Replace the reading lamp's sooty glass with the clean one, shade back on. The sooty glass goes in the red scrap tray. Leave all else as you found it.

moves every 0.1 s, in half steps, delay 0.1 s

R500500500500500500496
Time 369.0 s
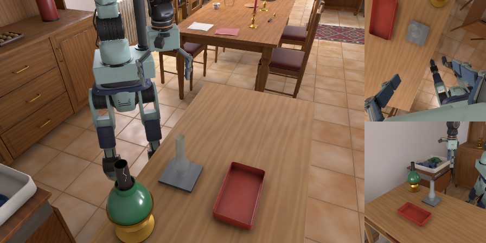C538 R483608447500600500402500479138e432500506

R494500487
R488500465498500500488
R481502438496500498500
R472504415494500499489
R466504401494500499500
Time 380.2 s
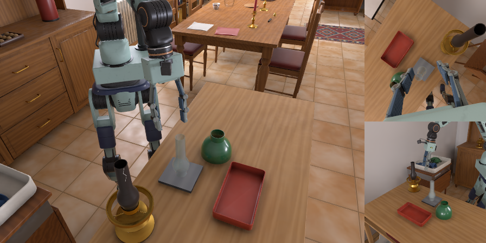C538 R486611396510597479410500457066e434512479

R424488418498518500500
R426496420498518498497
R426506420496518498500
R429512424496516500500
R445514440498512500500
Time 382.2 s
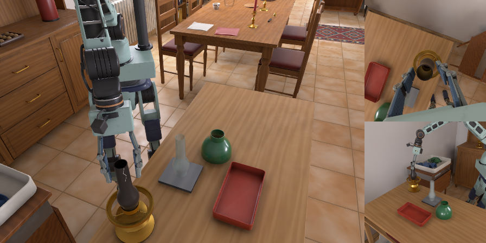C538 R459629365505597475402500479063e428529459

R500500500500500500460
R500500500500500500460
R500500500500500500460
R500500500500500500467
R500500500
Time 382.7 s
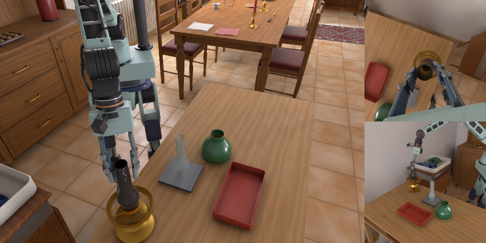C538 R459629365505597475402500479035e428529459

hold
R500498500
R500488500
R500476500
R500462500
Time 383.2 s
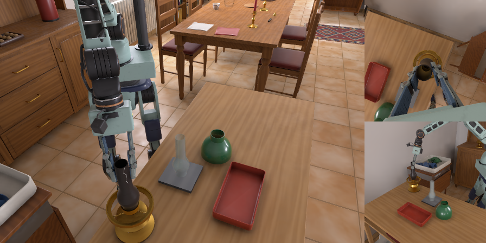C538 R459626365505597475402500479035e428528460

R500454500
R500458500
R500468500
R500480498
hold
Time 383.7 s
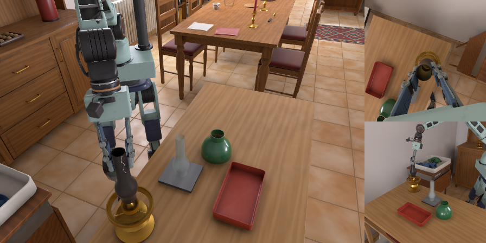C538 R459617365505597475402500479035e428525462

hold
hold
hold
R519496506500496500500
R540492514500492500500
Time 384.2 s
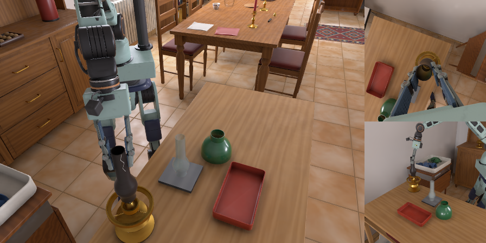C538 R460617365506597475403500478035e429525462

R567486520498490500500
R585486524500488500500
R598490527500484500500
R598496529500484500500
R598504529500484500500
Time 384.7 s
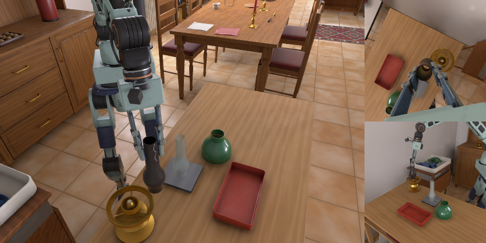C538 R486614373509597476407500464035e437525464

R600510529500484498500
R596518527500484498500
R594524527500484500500
R594530527500484500500
R592536528500484498500
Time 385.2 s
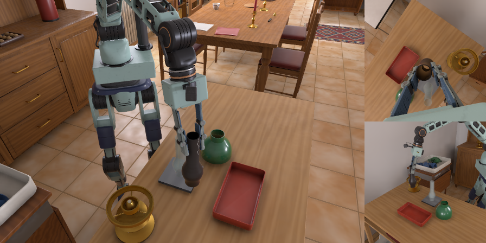C538 R510620380512597477412500452035e450530463

R590538526500486498500
R590540526500486498500
R590546526500484500500
R585550524498484500500
R579556523498484498500
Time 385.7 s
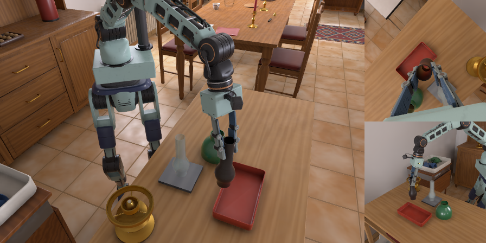C538 R534632387515597480420500440035e463542461

R571558522500486498500
R552548516500490498500
R531536508498494498500
R515540504
R504554502500498500500
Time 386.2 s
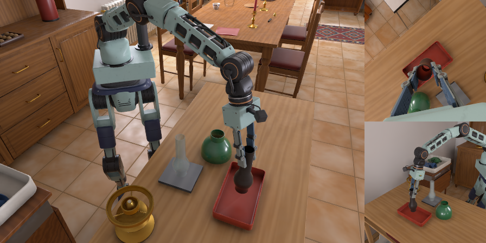C538 R547645391518596480426500433035e471552460

R500554500e500528486
R500544500
R498524500
hold
hold
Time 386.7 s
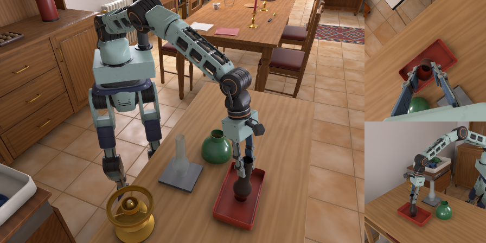C538 R547654391518596480426500433035e471557458

hold
R500506500502500502527
hold
R500504500500500500500
hold
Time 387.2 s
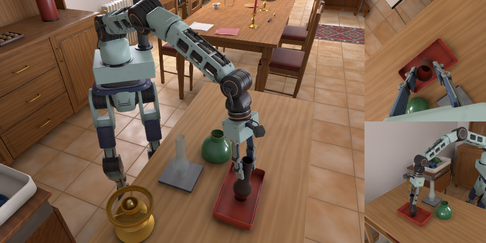C538 R547655390517597481426500433060e472558458

hold
hold
R500492500
R500480502
R487470510
R468466522
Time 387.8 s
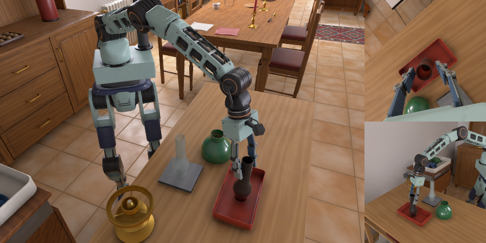C538 R546652391518596481426500433062e470554458

R448460536
R433450548
R424446553
R418450554502502502500
R413460550504506504500
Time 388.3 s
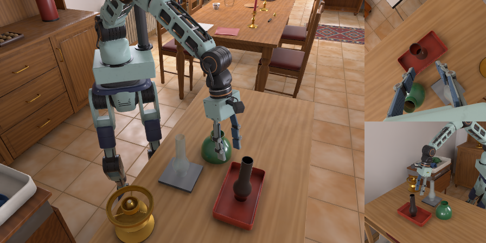C538 R527638404518596480426500433062e455529467

R407470547507510505500
R400482542509512505500
R397494536509514507500
R411502528509514507500
R430506520507512505500
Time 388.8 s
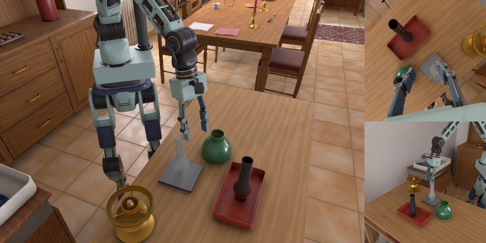C538 R501634415512598483418500442062e442515478

R457506511504508504500
R482504502
hold
R500502500502500502500
hold
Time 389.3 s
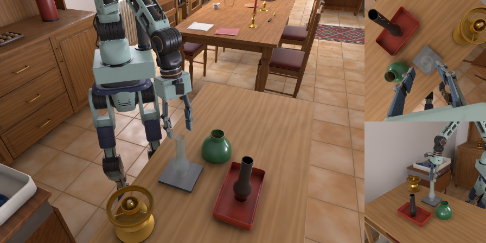C538 R495635416510598485416500445062e440514478

R502500500
hold
R500508500
R500522500
R500542500
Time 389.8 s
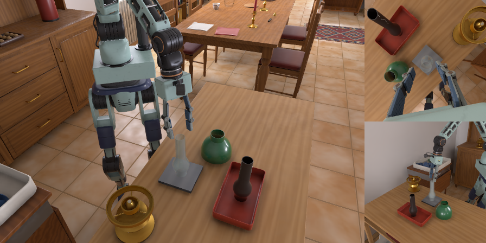C538 R495636416510598485416500445062e441515477

R500562500
R498562500
R498550500
R500530500
hold
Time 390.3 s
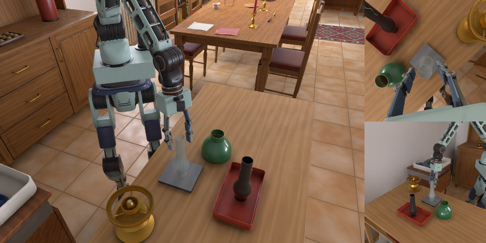C538 R495651416510598485416500445062e445520471

hold
hold
R500500500500500500460
hold
hold
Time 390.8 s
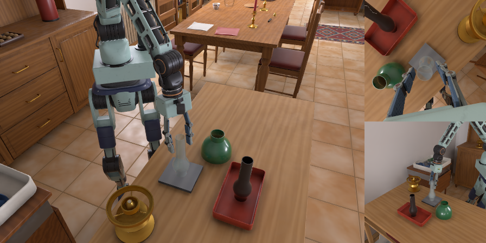C538 R495651416510598485416500445054e445521471

hold
hold
hold
hold
hold
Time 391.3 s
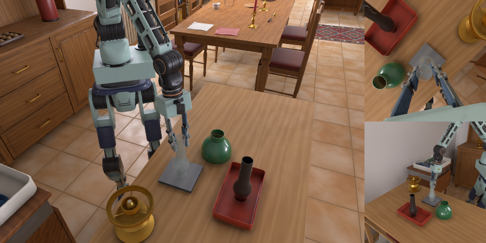C538 R495651416510598485416500445034e445521471

R500492500
R500478500
R500468500
R500464500
R500474500
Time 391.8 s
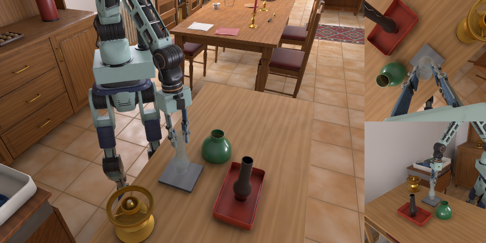C538 R495645416510598485416500445034e443518474

R500486498
hold
hold
hold
R493486489498504502500
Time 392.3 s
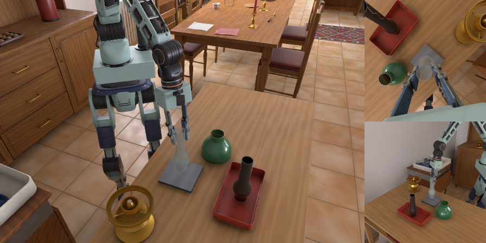C538 R495643416510598485416500445034e443517475

R483472474498508502500
R473456457498510504500
R461446440499514506500
R456442431497516506500
R453448427497516506500
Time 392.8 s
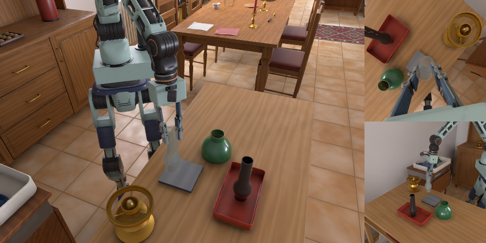C538 R485630401503598483410495456034e440516475

R451452421497516508500
R450462419495516509500
R450470419495516507500
R448472417495516507500
R446478416495516507500e495536458
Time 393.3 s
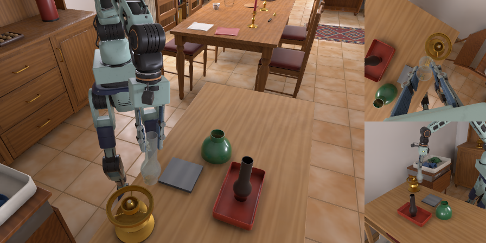C538 R473621381494598480406488469034e440522468

R448484419497514506500
R460490436496512504500
R473494457496508504500
R488496479
R497498494
